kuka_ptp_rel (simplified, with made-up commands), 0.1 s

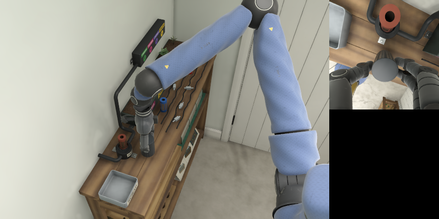R joints -26 131 29 122 -66 28 -133, 606 -410 88, -2 0 -100, 18 -98 0, 47, tips 0 -35 176, 15 34 178, -15 34 178. Torso joints 446. Base. Camera 361 301 1081, 16 -66 -73, -97 -23 -1

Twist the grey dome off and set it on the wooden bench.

PTP_REL {A1 -0.41, A2 -0.01, A3 -0.06, A4 0.17, A5 0.34, A6 -0.45, A7 0.25}
GRIP(40.0)
SET_thumb({thumb_x 0.0, thumb_y -14.0, thumb_z 3.0})
SET_index({index_x 0.0, index_y 11.0, index_z 3.0})
SET_middle({middle_x 0.0, middle_y 11.0, middle_z 3.0})
